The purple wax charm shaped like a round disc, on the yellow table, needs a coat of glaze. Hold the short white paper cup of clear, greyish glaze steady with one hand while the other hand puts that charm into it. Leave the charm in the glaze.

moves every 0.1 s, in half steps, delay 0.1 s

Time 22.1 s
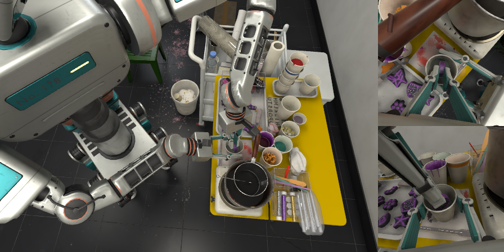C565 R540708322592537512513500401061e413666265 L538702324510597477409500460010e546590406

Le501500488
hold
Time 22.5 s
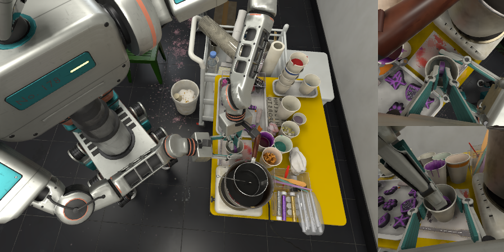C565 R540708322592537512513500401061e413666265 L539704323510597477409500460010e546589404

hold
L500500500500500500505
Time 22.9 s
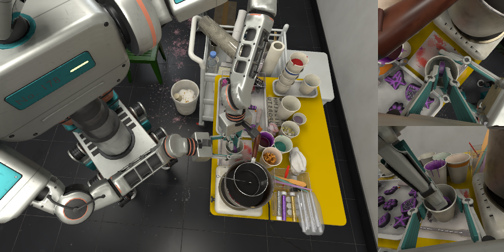C565 R540708322592537512513500401061e413666265 L539704323510597477409500460016e546589404

hold
L500494500
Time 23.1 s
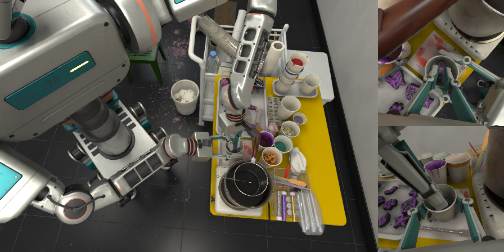C565 R540708322592537512513500401061e413666265 L539704323510597477409500460015e546589404

L499482503500502500500
L496466506
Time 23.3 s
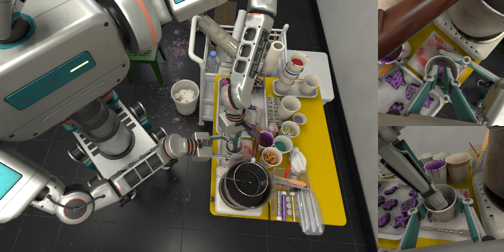C565 R540708322592537512513500401061e413666265 L539704323510597477408500460015e546589404

L496448511
R500500500500500500519 L496428515
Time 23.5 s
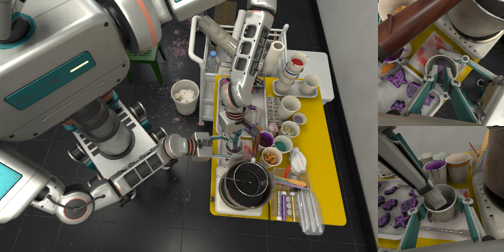C565 R540708322592537512513500401061e413666265 L538701324510597477408500460015e546588405

L501408524
L511400539500500500500
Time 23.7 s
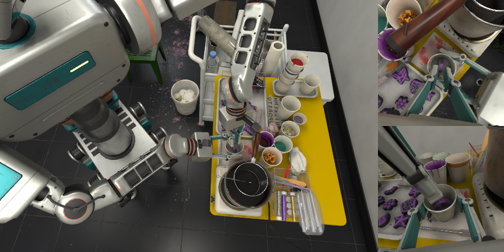C565 R540708322592537512513500401061e413666265 L538695325510597476408500460015e545586408

L526398556
R488494499 L538410568500500500525
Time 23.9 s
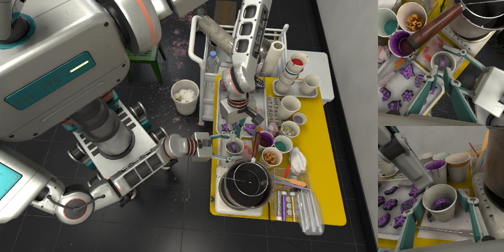C565 R540708322592537512513500401080e413666265 L539687328510597476408500460015e542583415

R467482496 L542424571
R442468491 L537440562
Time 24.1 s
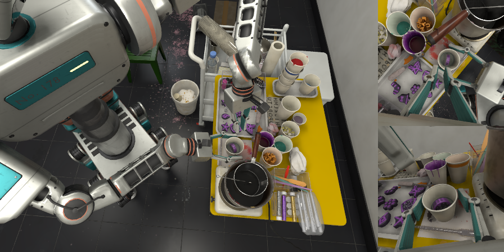C565 R539707322592537512513500401080e413666265 L542680334511596475408500460015e539584425

R420456486 L530454548e473546571
R411450477 L520470532e483534542
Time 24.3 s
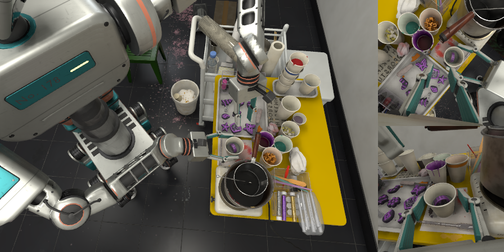C565 R535705321592537512513500401080e411666261 L545675339510596475408499461040e536588434

R408450467 L512484521
R421454461
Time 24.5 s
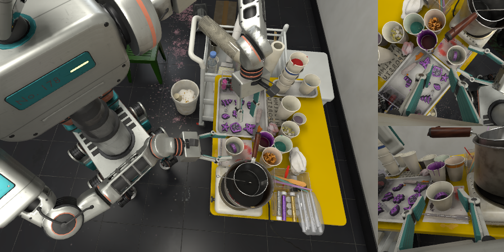C565 R527701320592538512513500401080e407667256 L547672341510596475408499461040e534592439

R435464463
R457476472
